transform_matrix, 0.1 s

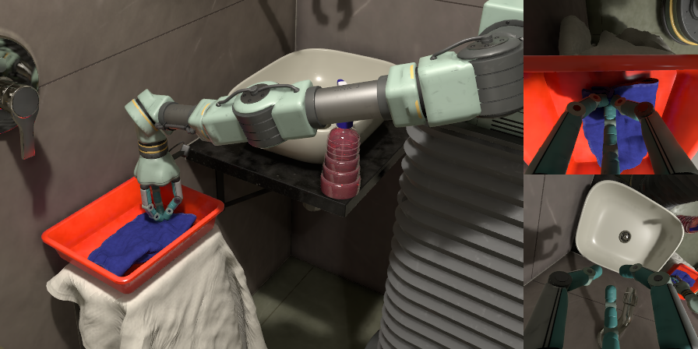R 591 -199 1166, 0 0 -100, 0 100 0, 30, tips 0 -23 147, 20 12 147, -20 12 147. L 631 367 713, -6 3 -100, -85 -53 3, 1, tips 0 7 148, 8 -6 148, -7 -5 149. Camera -185 1056 1482, 52 -66 -54, -79 -61 -1
right matrix: -1.000 0.002 -0.002 0.591 0.002 1.000 0.000 -0.199 0.002 0.000 -1.000 1.166; gripper: 0.030; thumb: 0.000 -0.023 0.147; index: 0.020 0.012 0.147; middle: -0.020 0.012 0.147
left matrix: 0.530 -0.846 -0.055 0.631 -0.847 -0.531 0.026 0.367 -0.051 0.033 -0.998 0.713; gripper: 0.001; thumb: 0.000 0.007 0.148; index: 0.008 -0.006 0.148; middle: -0.007 -0.005 0.149

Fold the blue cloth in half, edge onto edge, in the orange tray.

right matrix: -1.000 0.002 -0.001 0.591 0.002 1.000 0.000 -0.199 0.001 0.000 -1.000 1.166
left matrix: 0.530 -0.846 -0.056 0.626 -0.846 -0.532 0.026 0.366 -0.051 0.034 -0.998 0.712; gripper: 0.032; thumb: 0.000 -0.010 0.133; index: -0.016 0.009 0.126; middle: 0.016 0.010 0.126
